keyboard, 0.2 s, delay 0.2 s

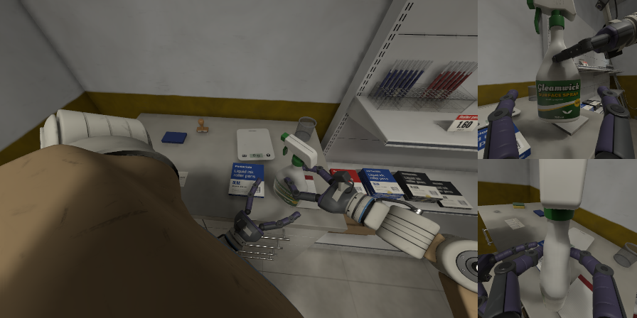R 159 384 274, -58 32 75, 75 -14 65, 36, tips 0 -28 145, 0 25 146. L 109 453 240, 72 -30 62, 65 0 -76, 126, tips 0 74 146, 0 -74 147. Camera 586, 0 75 66, 100 0 0

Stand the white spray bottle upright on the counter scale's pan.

R> d5 r10 w4 i2 l2 x15 L> d13 r12 w11 j1
